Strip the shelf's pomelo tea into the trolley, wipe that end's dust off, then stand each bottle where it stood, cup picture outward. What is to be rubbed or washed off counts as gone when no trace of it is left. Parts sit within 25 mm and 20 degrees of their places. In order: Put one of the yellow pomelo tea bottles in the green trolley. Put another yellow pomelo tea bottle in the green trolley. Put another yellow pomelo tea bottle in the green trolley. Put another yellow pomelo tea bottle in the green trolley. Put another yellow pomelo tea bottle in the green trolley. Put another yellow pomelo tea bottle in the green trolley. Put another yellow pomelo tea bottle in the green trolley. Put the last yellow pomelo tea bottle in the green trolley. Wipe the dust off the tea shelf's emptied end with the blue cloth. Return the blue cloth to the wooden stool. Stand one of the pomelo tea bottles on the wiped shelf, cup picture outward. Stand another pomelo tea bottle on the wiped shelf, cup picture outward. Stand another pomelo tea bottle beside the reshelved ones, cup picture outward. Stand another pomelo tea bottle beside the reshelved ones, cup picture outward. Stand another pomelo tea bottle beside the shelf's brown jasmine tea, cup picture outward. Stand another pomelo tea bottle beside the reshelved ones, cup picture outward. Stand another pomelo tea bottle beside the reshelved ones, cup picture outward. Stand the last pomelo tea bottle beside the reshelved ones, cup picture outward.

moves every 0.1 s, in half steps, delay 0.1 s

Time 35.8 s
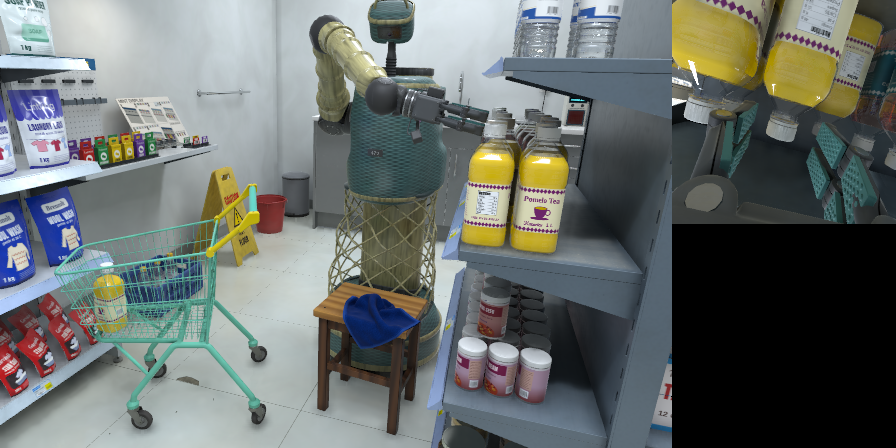C517 R581523526593521469532500595066e492468651

R549502483
R547500483e528520487
R534498489e513518488
R521498492e504514493
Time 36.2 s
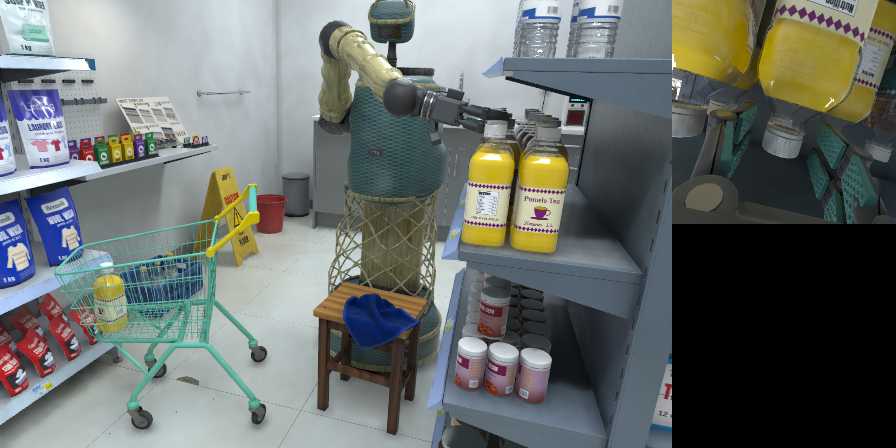C517 R592523522593521469532500595066e499472648

R512500497e501508496
Re499502498
hold
hold
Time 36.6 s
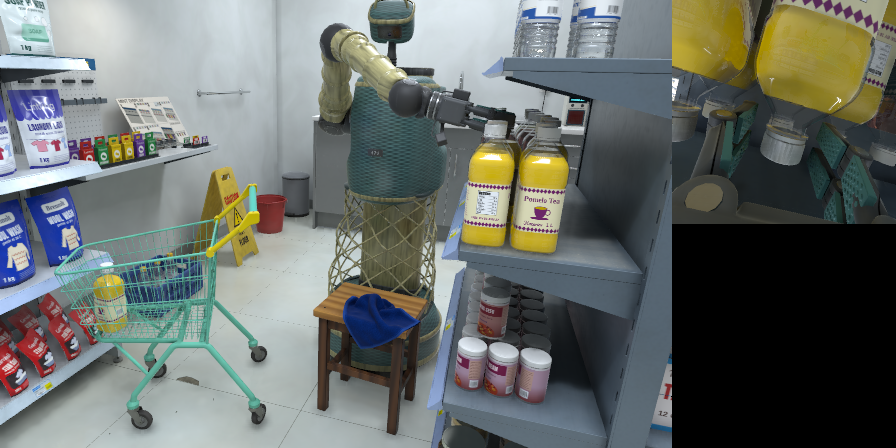C517 R594523522593521469532500595066e500474647

R500498500500500500460
R502498499500500500460
R500500500500500500460
R500500500500500500460
R500502500500500500490
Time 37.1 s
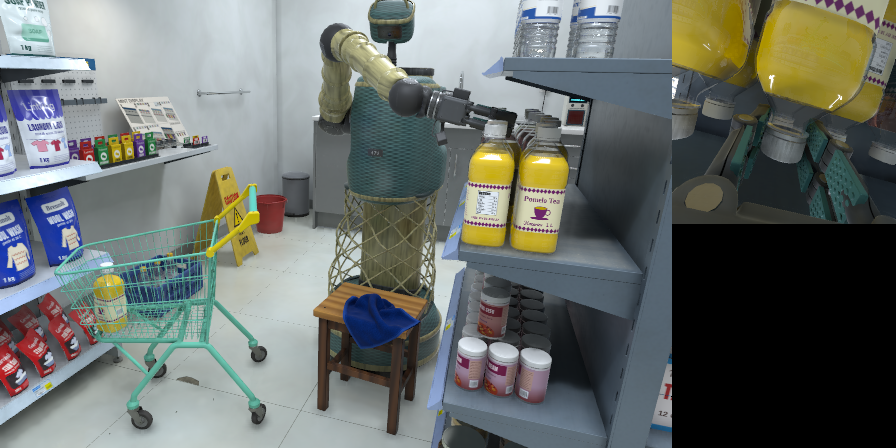C517 R594523521593520469532500595040e500474647

R498502501500502500490
R498502501501502502490
R498502501501500502500
hold
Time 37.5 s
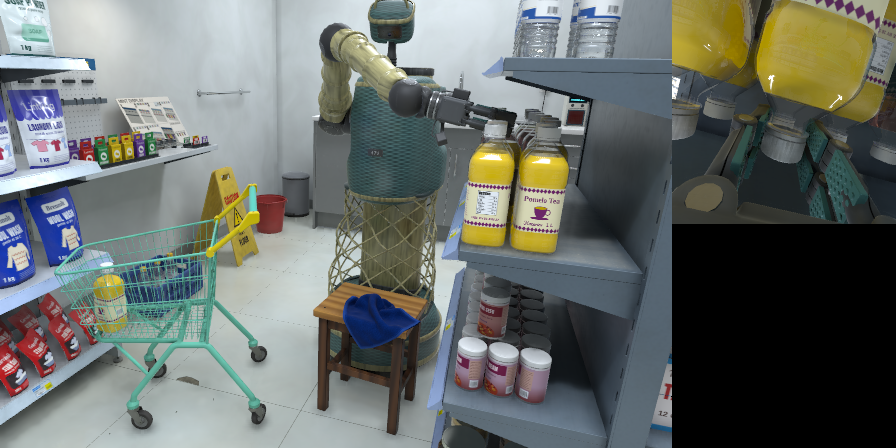C517 R594523521593520468533500595040e500474647

R498496501
R494490502
R479486508
R460484515
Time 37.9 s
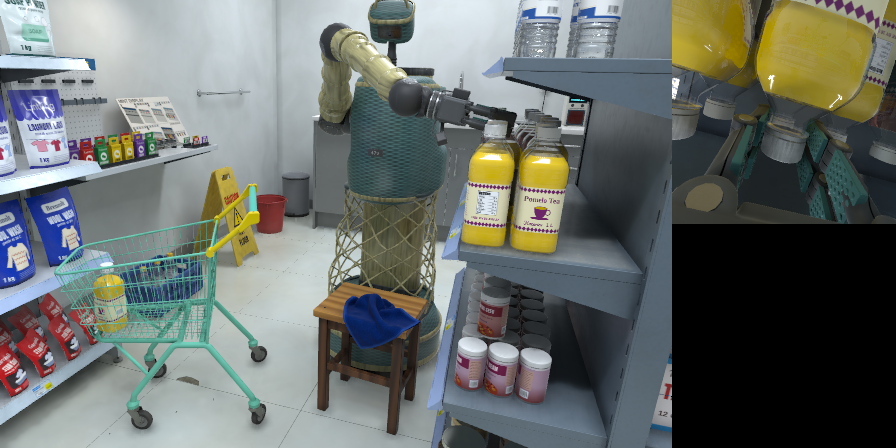C517 R593523521593521469532500595040e499472648

R442484523e453474517
R427486529e439472520
R413488531e432470526
R402490536e429470529
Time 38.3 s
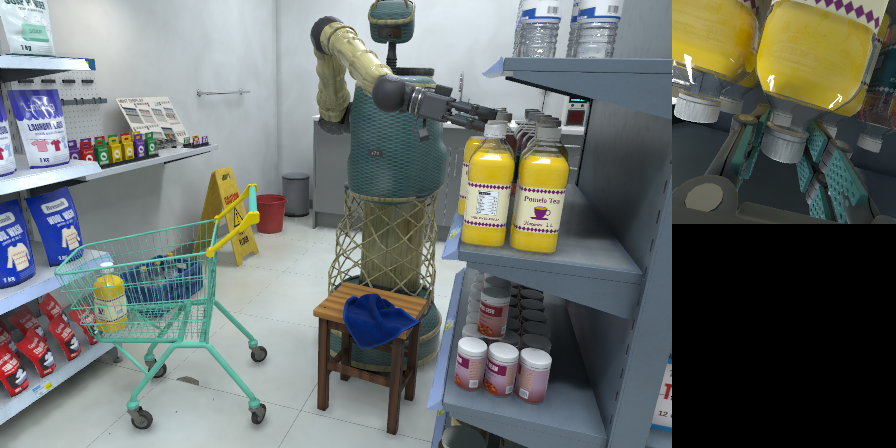C517 R582521526592521468533500594040e491468651

R396492538e426472532
R394492538498500501500e428472533
R395498540499504504500e434468540
R397502541502508506500e440464547
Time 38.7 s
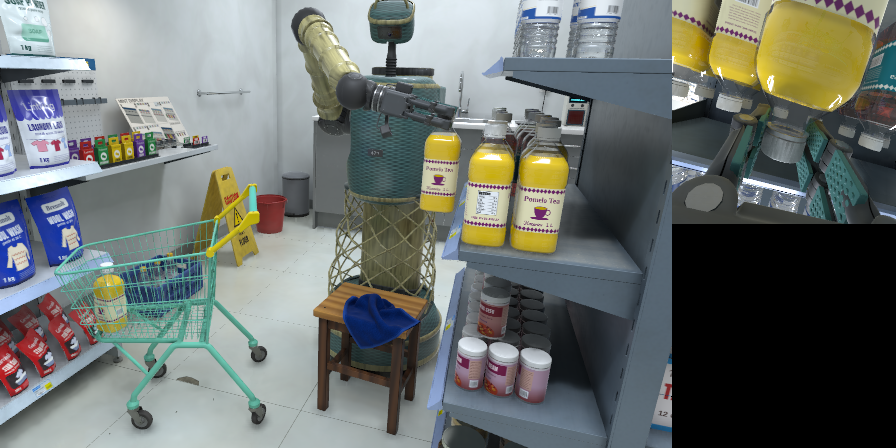C517 R560521533592522468533500594040e475461658

R398504543503510510500e447460551
R398508543505512511500
R396512544505516511500
R398512543505516511500e463460557
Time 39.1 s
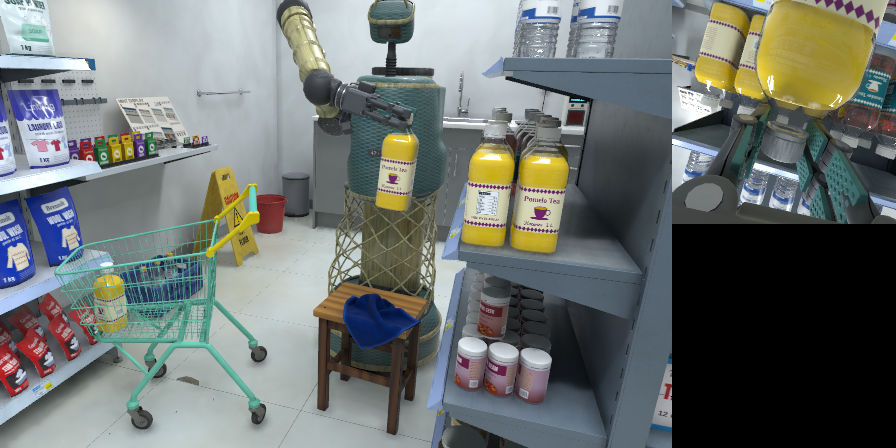C517 R537523542588529461540500591040e464452670

R398512543505514513500e467464554
R402514542505514513500e472468553
R402514542507516511500e476470552
R400514543507516511500e478472549
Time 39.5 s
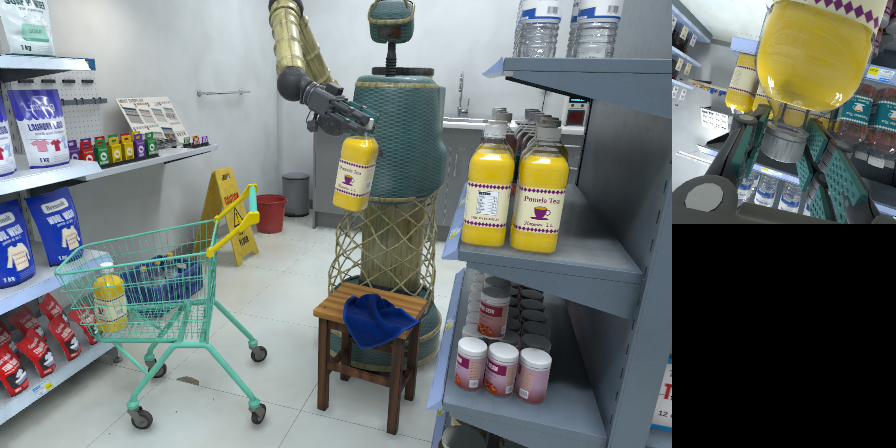C517 R515527551580538453551500586040e456445682

R398514543507516513500e484472548
R397514541507516513500e485476545
R400516543507516511500
R400518543506516509500
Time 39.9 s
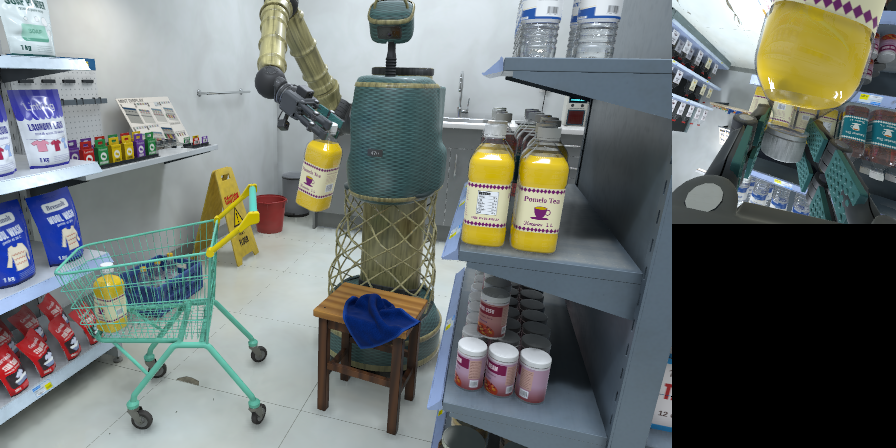C517 R493532560570547446561500579040e451439693

R399518541508516508500e488484534
R400518543509516510500e490486532
R400518543509516510500e492486531
R400518543508516508500e493490527
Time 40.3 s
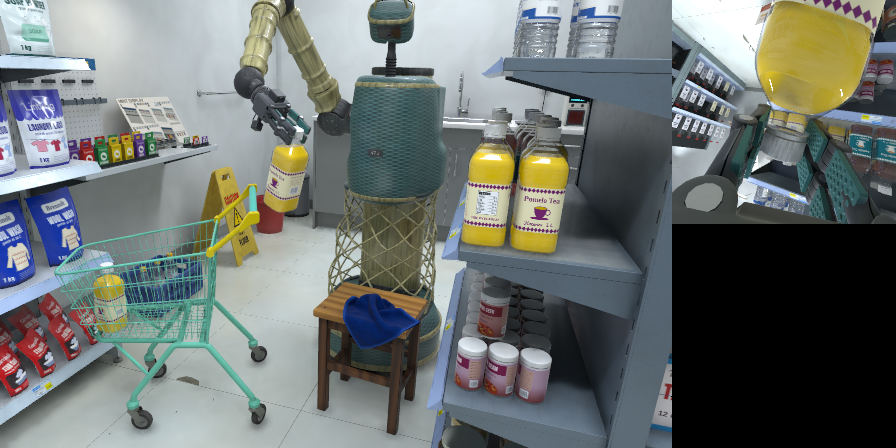C517 R471537569560553441570500571040e447436701

R397518541508516508500e494490524
R398522543508516508500e493492520
R400522543510516508500e494494518
R402522542510516508500e494496516
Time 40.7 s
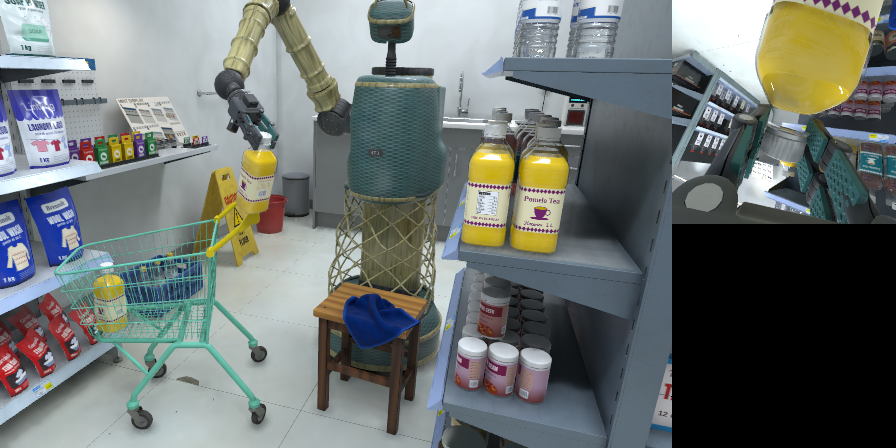C517 R446543580549560437579499561040e442434709

R400524543508516508500e493498512
R400524543508518508500e492500510
R402524542510516506500e495502505
R402524544510514508500e496504499
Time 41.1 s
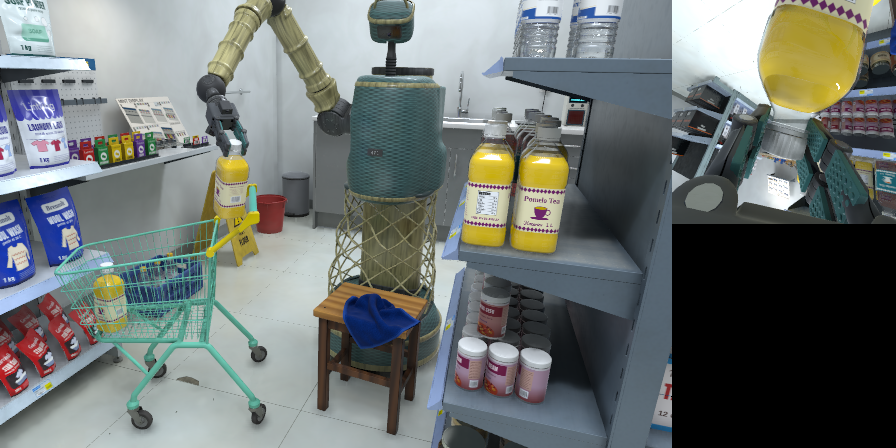C517 R427549587540564435585500552040e438435712

R402524544512514507500e498504494
R400522545514514507500e502504485
R403524546517512508500e507506478
R403524546515512511500e506508476
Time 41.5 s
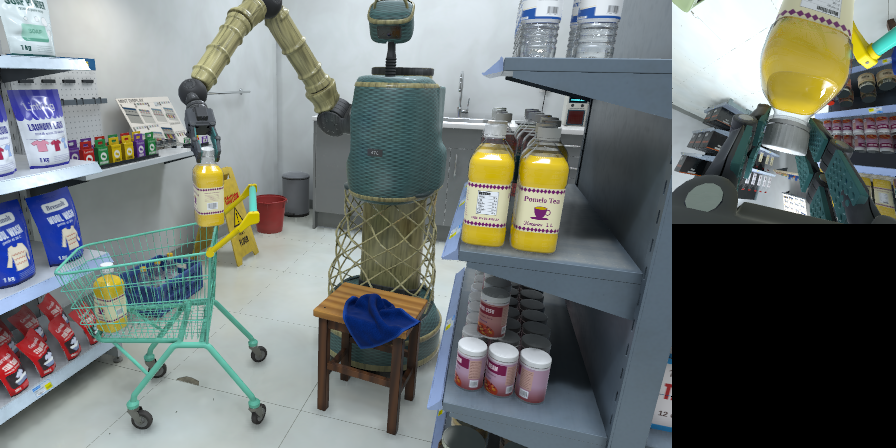C517 R405555597531570436590499543040e436437712

R404522544515512509500e503514472
R403522546517510508500e502518467
R403522546521510509500e502520460
R404522546521508509500
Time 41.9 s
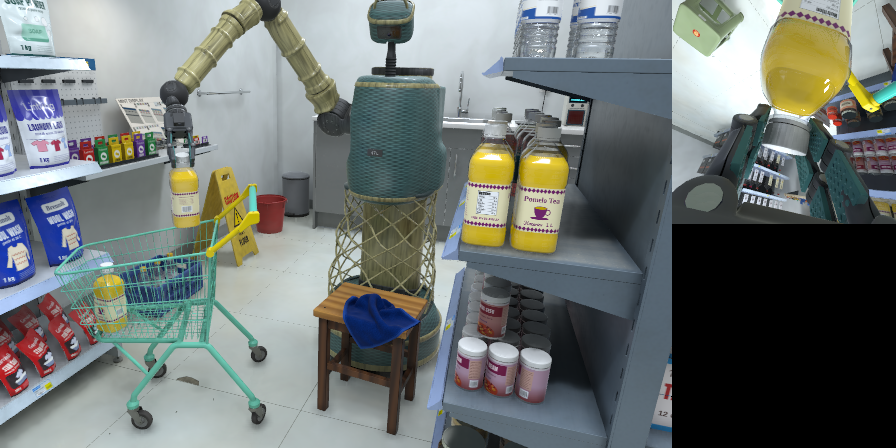C517 R383562607523579442593499536040e435440707

R404520546521508509500
R404522546521508509500e496534452
R403522546523508510500e490540453
R403520548523506510500e485544452
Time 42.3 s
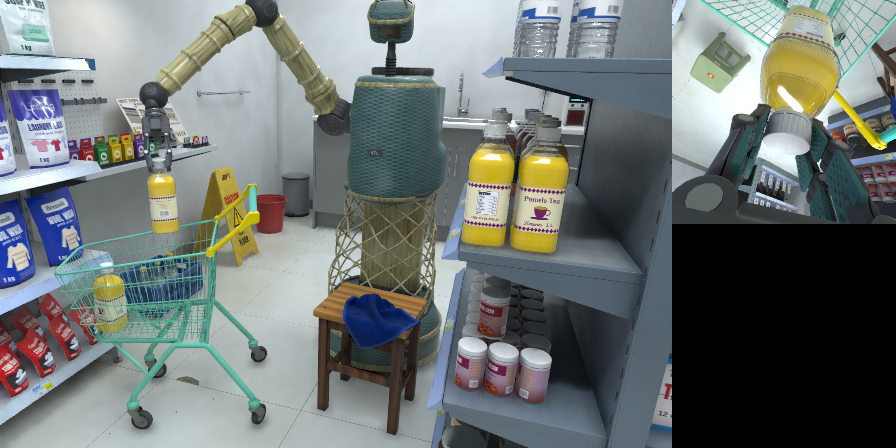C517 R362568617516587454595498530040e433446698

R403518548525506508500e482550453
R405520548525506508500e476556455
R403522548525506510500e475562453
R403522548523506510500e480572441
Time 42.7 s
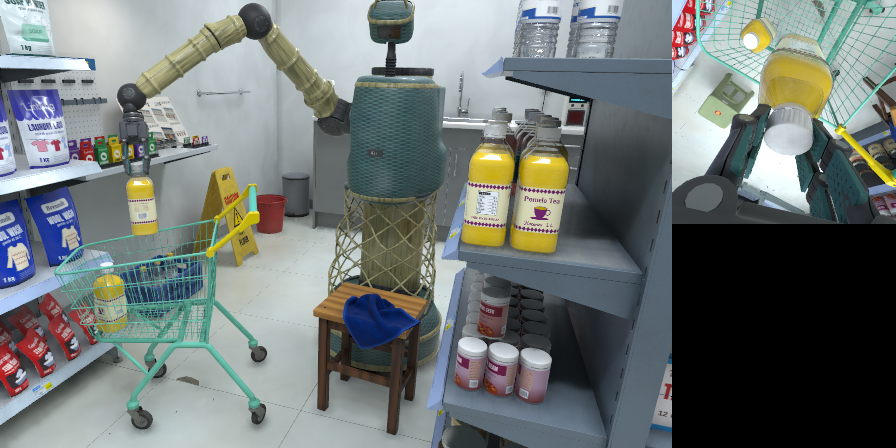C517 R337575628509595472597498525040e427461686

R405520548525506508500
R410520544525504508500
R419520540523504508500e472586456
R432522534520504507500e478582462
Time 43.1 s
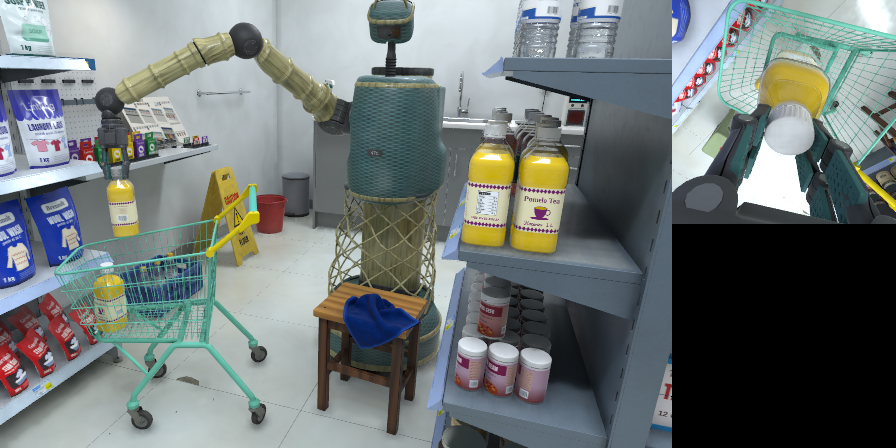C517 R319581637505599486598498522040e421474679

R456524522516502506500
R471526516509500504500
R488518509505500503500
R497508505
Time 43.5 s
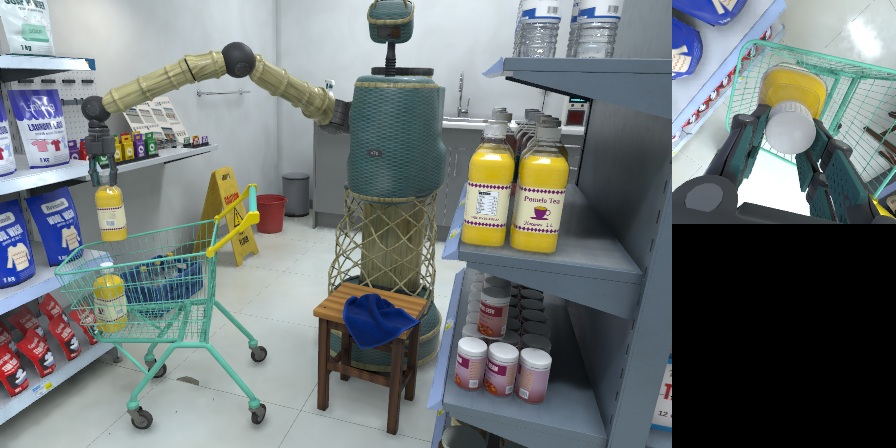C517 R307588643501600497598499520040e416489674

R502498501
R503490503
R502490501
R504490499
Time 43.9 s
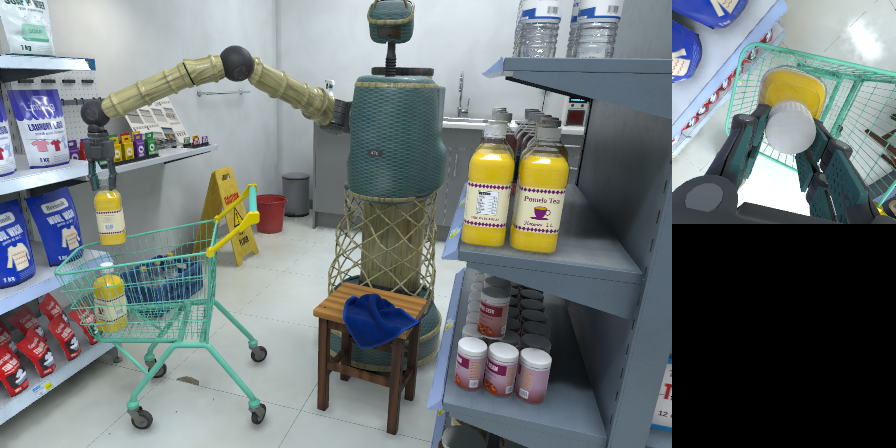C517 R306591643501600498598500520040e415490674

hold
hold
R504486501
R504484501
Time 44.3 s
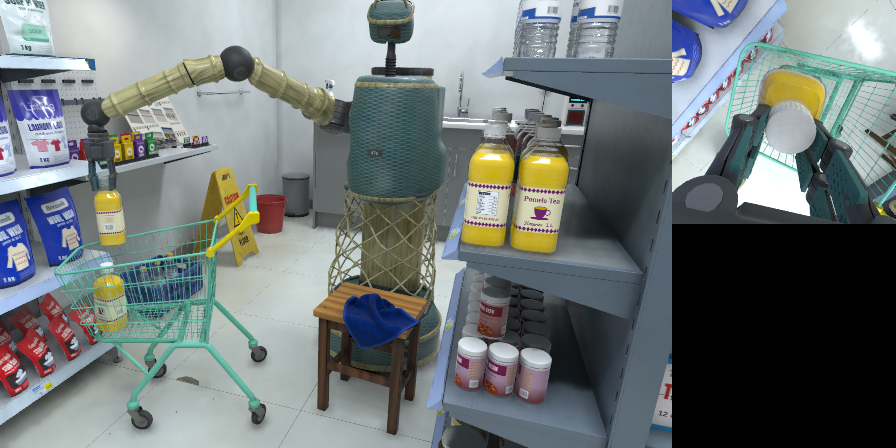C517 R307591643501600498598500520040e416490673

hold
R504488501502500501500
hold
R504490501502500499500
